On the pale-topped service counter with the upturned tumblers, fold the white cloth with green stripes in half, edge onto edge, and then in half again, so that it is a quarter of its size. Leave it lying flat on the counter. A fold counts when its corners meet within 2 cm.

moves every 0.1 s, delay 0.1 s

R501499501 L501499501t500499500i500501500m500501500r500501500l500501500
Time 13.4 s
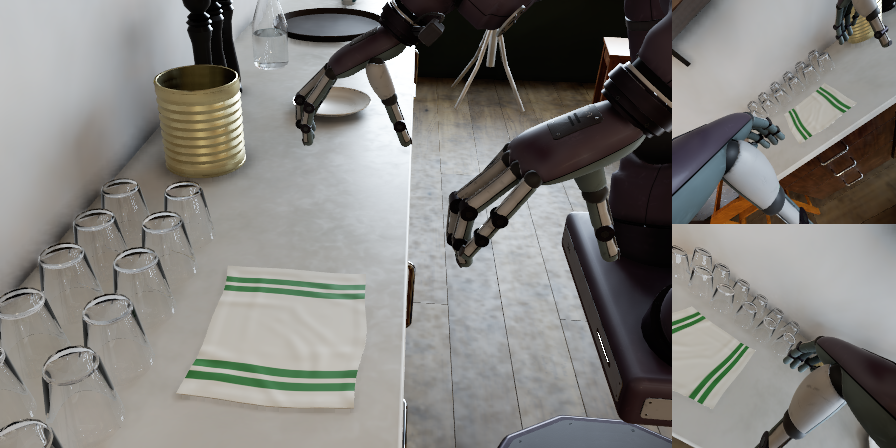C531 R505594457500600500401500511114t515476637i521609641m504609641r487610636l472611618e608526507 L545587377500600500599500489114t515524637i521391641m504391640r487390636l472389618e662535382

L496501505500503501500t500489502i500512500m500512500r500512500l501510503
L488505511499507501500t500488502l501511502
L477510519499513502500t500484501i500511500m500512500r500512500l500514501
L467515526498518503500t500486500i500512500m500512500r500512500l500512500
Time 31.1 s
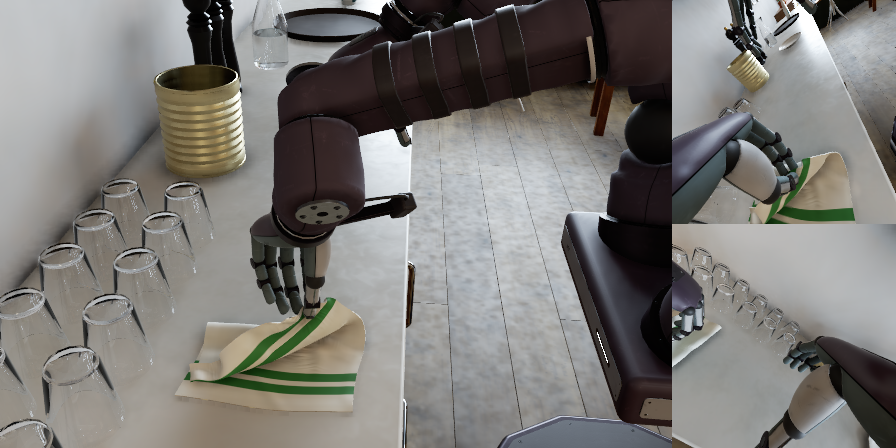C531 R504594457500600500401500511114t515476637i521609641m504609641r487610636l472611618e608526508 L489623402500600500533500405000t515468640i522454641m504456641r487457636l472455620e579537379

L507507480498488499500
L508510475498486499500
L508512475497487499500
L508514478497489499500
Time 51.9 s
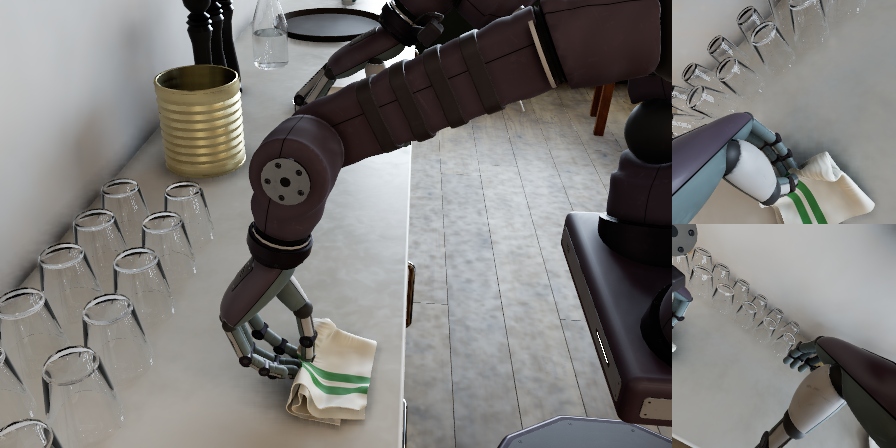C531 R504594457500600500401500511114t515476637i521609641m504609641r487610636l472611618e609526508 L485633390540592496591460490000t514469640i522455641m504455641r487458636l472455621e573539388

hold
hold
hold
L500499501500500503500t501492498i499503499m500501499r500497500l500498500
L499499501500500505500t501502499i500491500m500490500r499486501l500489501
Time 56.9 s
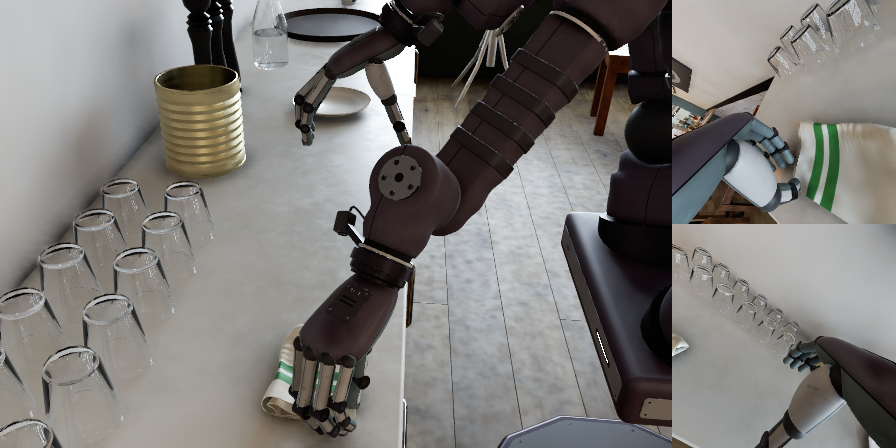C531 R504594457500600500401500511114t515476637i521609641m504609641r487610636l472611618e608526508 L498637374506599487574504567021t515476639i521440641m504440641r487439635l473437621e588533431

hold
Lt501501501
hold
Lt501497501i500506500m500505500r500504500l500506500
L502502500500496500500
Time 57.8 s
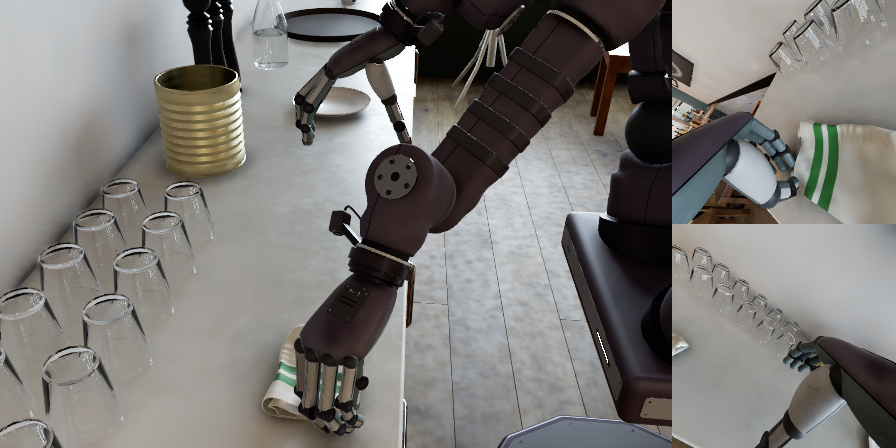C531 R505594457500600500401500511114t515476637i521609641m504609641r487610636l472611618e608526507 L499637375508599489570503571011t514473640i521447641m504446641r487444636l473444621e587533429

L504502500499483501500t502492498i499506498m500503499r500507500l500506500
L504502501499483501500
L504501501499484501500
L503501500499488500500t501497500l500501500
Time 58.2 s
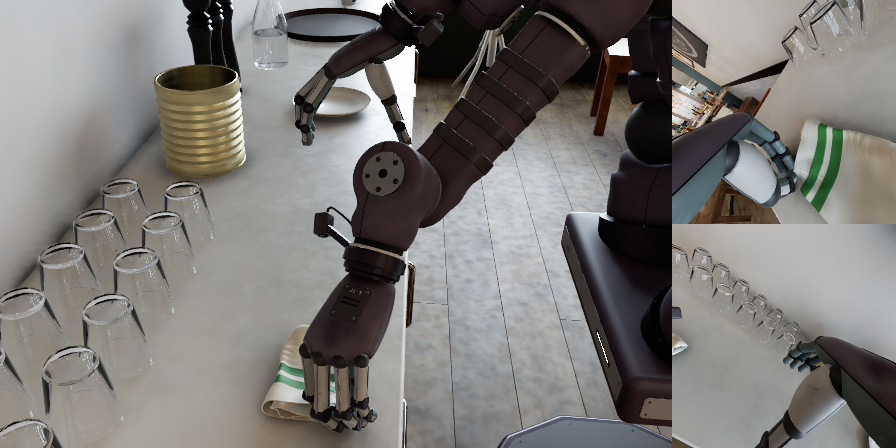C531 R504594457500600500401500511114t515476637i521609641m504609641r487610636l472611618e608526507 L500637375509599490557503582001t515466638i520452639m504449640r487453636l473450621e585535432

Lt501499500r500501500
L502501500t501500501i500501500l500501500
Lt501502501
Lr500501500l500501500
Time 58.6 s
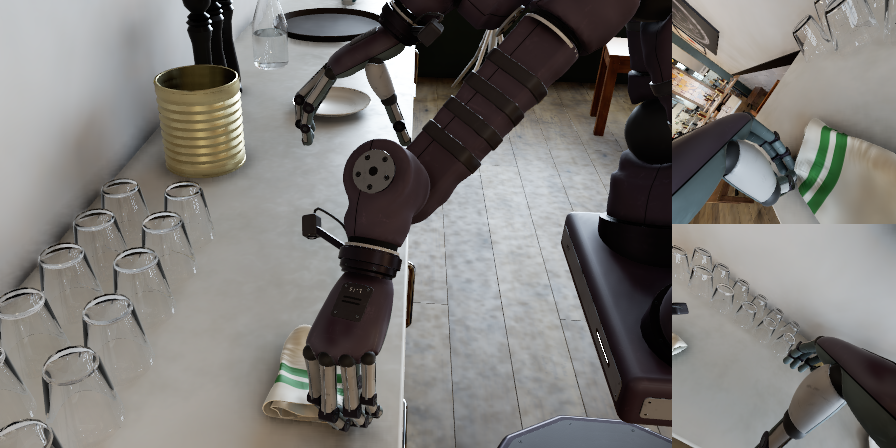C531 R504594457500600500401500511114t515476637i521609641m504609641r487610636l472611618e608526507 L500637375510599490548504587000t515465638i520452640m504449640r487454636l473451621e584537434

Li500501500
Lt500503501m500500501
L502498500t500508501i501495501m500495501r500494501l499494501
L502495500t500516502i501484501m500486501r499482501l499483501
L501494500t500521501i500479500m500484500r500478500l500479500
L501493500t500518501i500483500m500485500r501485499l501485499
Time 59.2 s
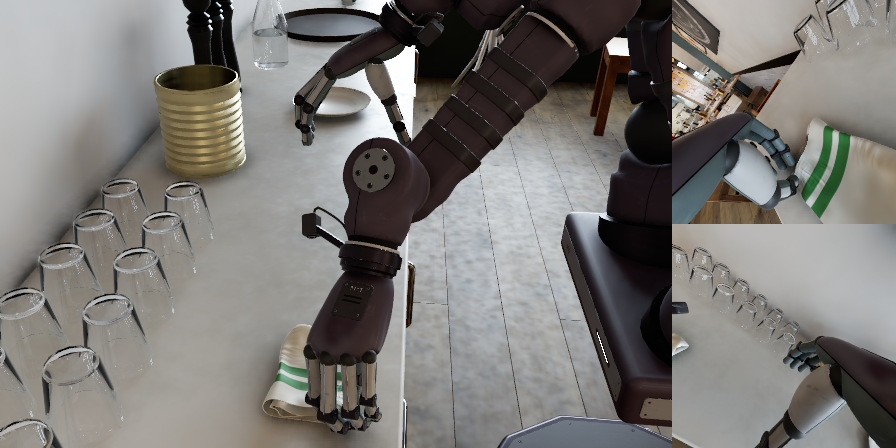C531 R504594457500600500401500511114t515476637i521609641m504609641r487610636l472611618e608526507 L500637375511599490548504588020t515476640i522441641m504440641r486443636l472440622e584536434

L501493500r501489500l501492499
L501491500t500503500l500493499
L501486500500504501500r500496500e509492490
L501480501501508501500
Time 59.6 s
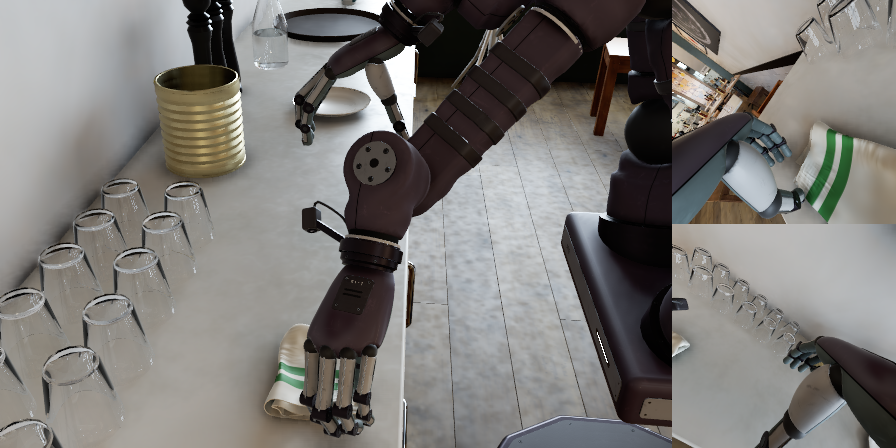C531 R504594457500600500401500511114t515476637i521609641m504609641r487610636l472611618e608526507 L500635375511599490548504588045t515489640i521429641m504428641r487428636l472426621e585536433

L501471502502513501500
L501465504503516501500
L501465507503519501500
L501469508503521501500
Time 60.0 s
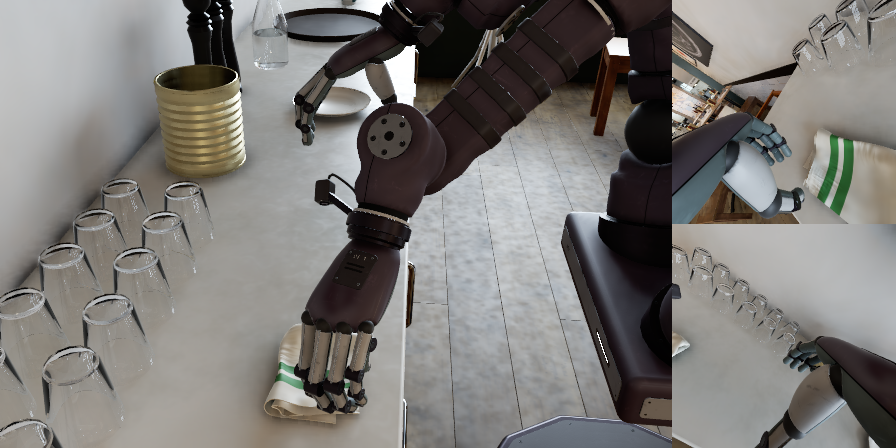C531 R505594457500600500401500511114t515476637i521609641m504609641r487610636l472611618e608526507 L500626376508599491560503580045t515489640i521429641m504428641r488427636l472424620e592531427

L501475510503522501500
L501478512503523501500
L501479514503524501500
L501479515503524501500
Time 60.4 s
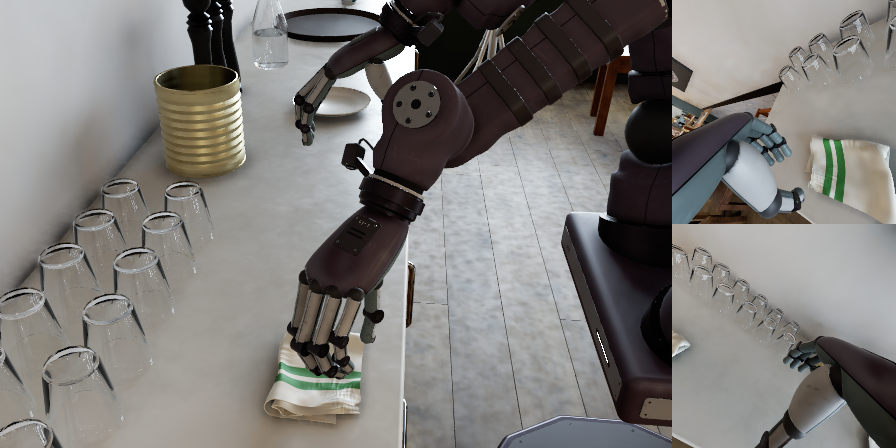C531 R504594457500600500401500511114t515476637i521609641m504609641r487610636l472611618e608526507 L500618379505600492577501564045t515489640i521429641m504428641r488427636l472424620e602525416

L500479516504524501500
L500479517504524501500
L500479517504524501500
L501479517503524501500
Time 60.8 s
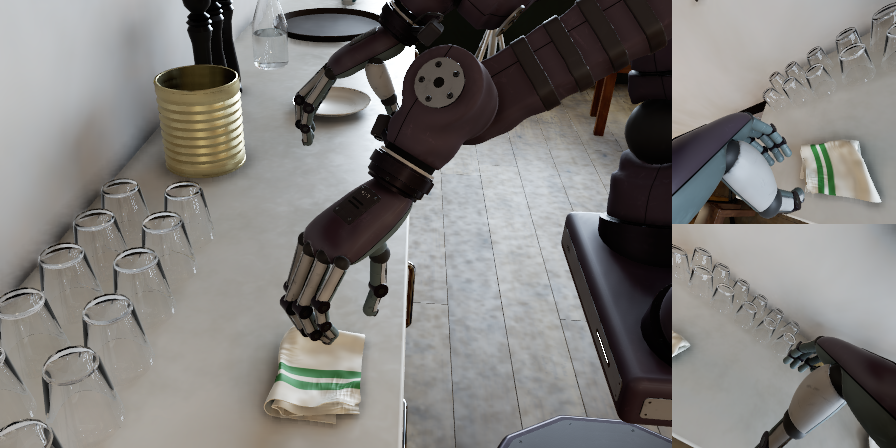C531 R504594457500600500401500511114t515476637i521609641m504609641r487610636l472611618e608526507 L500611384502600495591500541045t515489640i521429641m504428641r488427636l472424620e610523402

L501479517503523501500
L500481516503522501500
L500484514503519500500
L500487511502515500500
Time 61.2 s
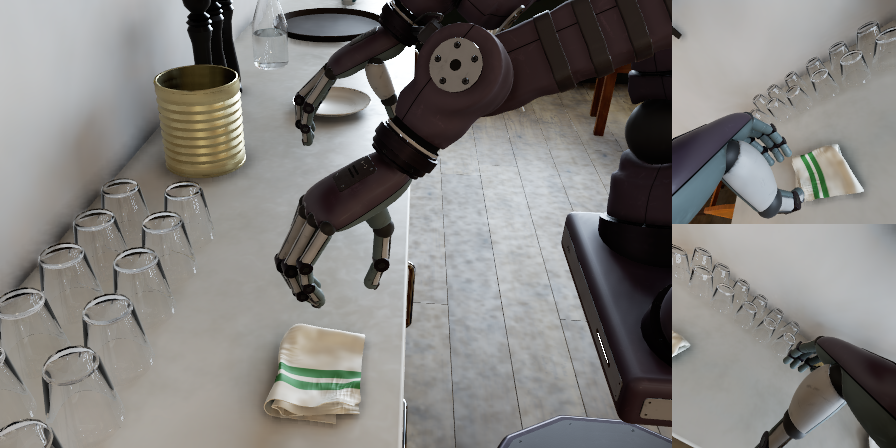C531 R504594457500600500401500511114t515476637i521609641m504609641r487610636l472611618e608526507 L499605389500600498599500517045t515489640i521429641m504428641r488427636l472424620e615524391

L501491507502509500500
hold
hold
hold
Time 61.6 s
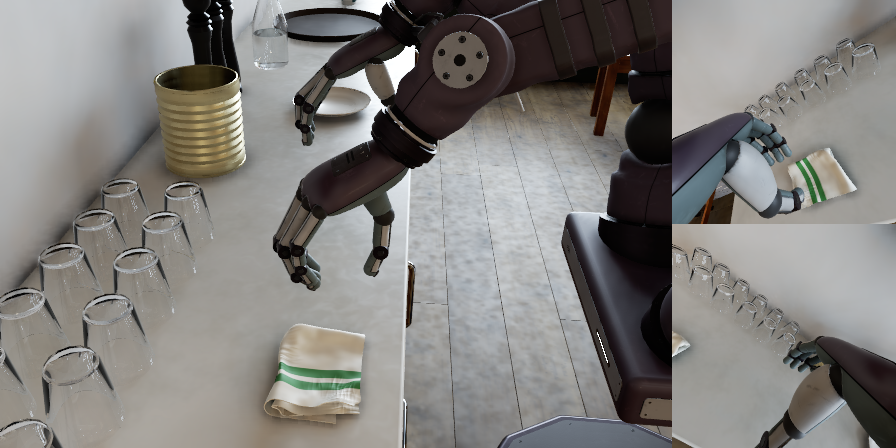C531 R504594457500600500401500511114t515476637i521609641m504609641r487610636l472611618e608526507 L499603392500600500600500507045t515489640i521429641m504428641r488427636l472424620e615524387

hold
hold
L501503498499496500500t500497500i500502500m500501500r500505500l500505500
L501508496498491499500t501493499i499504499m500502499e496500501
L501514493497485499500t500498500i500502500m500501500e494500502
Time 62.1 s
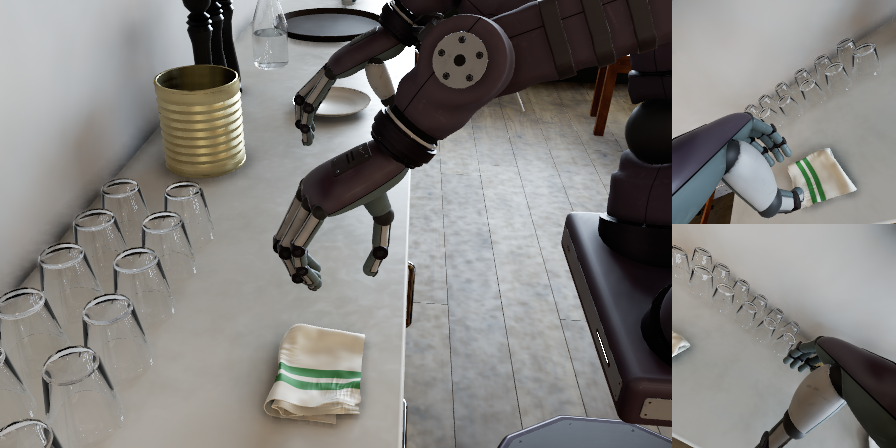C531 R504594457500600500401500511114t515476637i521609641m504609641r487610636l472611618e608526507 L499603391500600500600500509043t515487640i521430641m504429641r488430636l472427621e615524387

L501518491496481498500t500495499i500503499m500502499e490501502
L501520489496478498500t500499500i500501500m499500500e487501504
L501521488495477498500t500495500i500503500m500501500e484500509
L501521488495477498500t500500501i500500501e482499523
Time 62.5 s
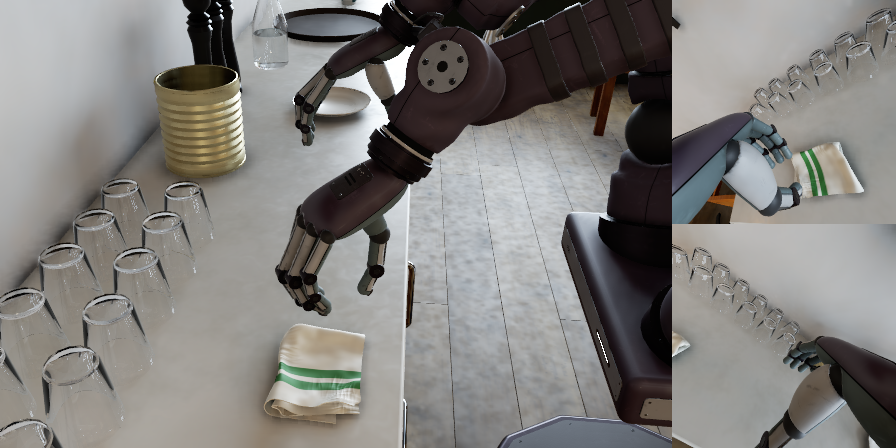C531 R504594457500600500401500511114t515476637i521609641m504609641r487610636l472611618e608526507 L499609388503600496596498529036t515482639i521433640m504430640r488432636l472429621e613524388

L500522489495477498500t500502500m500502500e479498539
L500523489496476498500t500503500i500499500
L500523489496476498500
L500523488496476498500
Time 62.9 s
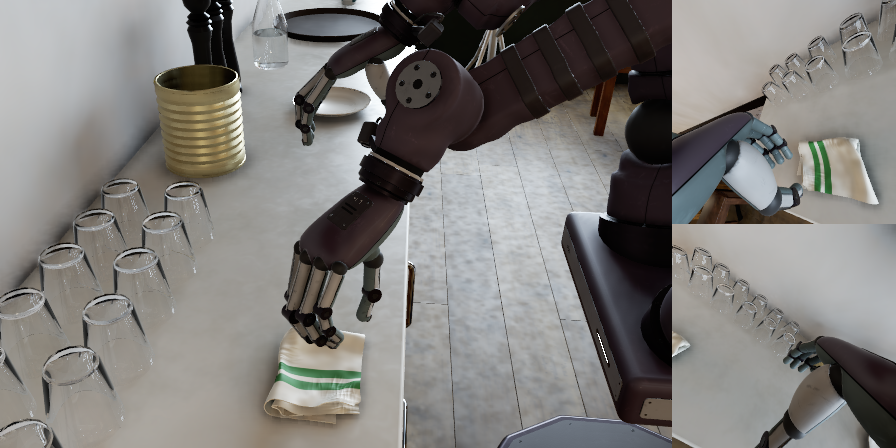C531 R504594457500600500401500511114t515476637i521609641m504609641r487610636l472611618e608526507 L499616384507599493585498552036t515483639i521433641m504432640r488432636l472429621e606524398

L500523488495477498500
L500523488495477498500
L501522489495477498500
L500518491496479498500
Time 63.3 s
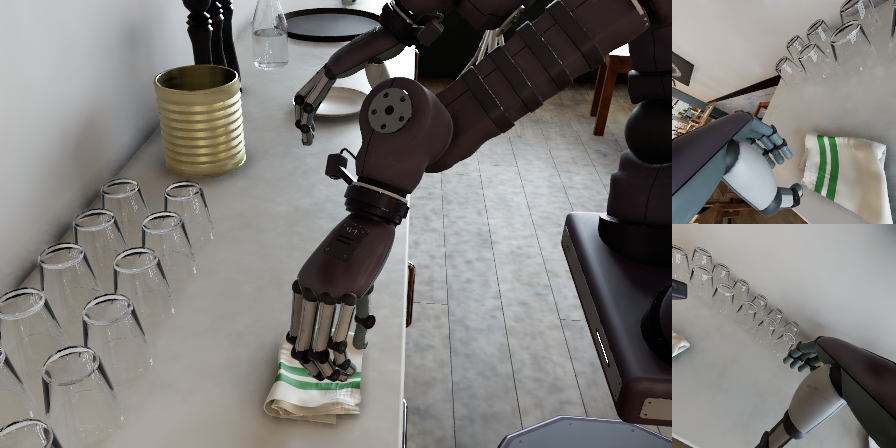C531 R504594457500600500401500511114t515476637i521609641m504609641r487610636l472611618e608526507 L499623380512599490569499572036t515484639i521433641m504432640r488432636l472429621e597526413

L501515494496482498500
L501514495498487499500
L501516496
L501518496
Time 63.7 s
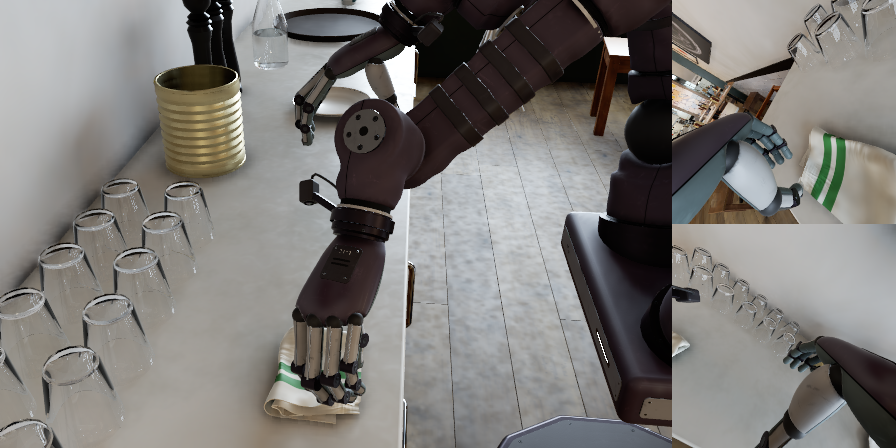C531 R504594457500600500401500511114t515476637i521609641m504609641r487610636l472611618e608526507 L499628378515598489554501584036t515484639i521433641m504432640r488432636l472429621e589530422

L501520498
L501520499
L501519500
L501513500
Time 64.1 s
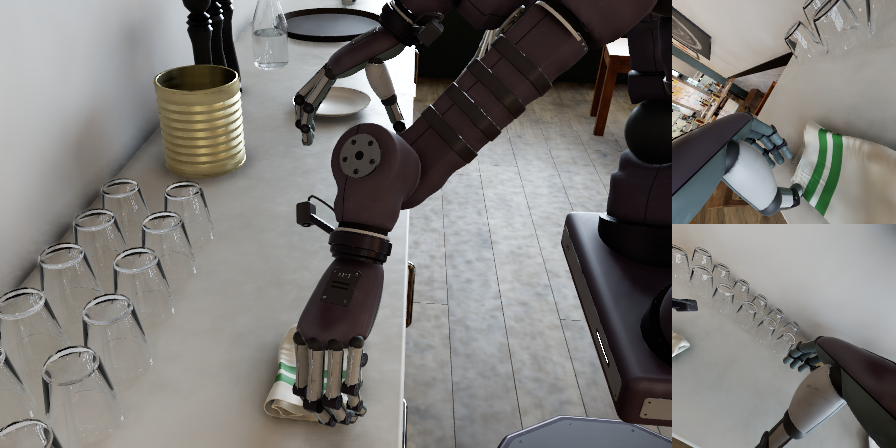C531 R504594457500600500401500511114t515476637i521609641m504609641r487610636l472611618e608526508 L499635377516598490553501585036t515484639i521433641m504432640r488432636l472429621e585533424

hold
hold
hold
L500501498500496500500t500494500i500505500m500505500r500505500l500505500
L498501497500492499500t500490500m500510500
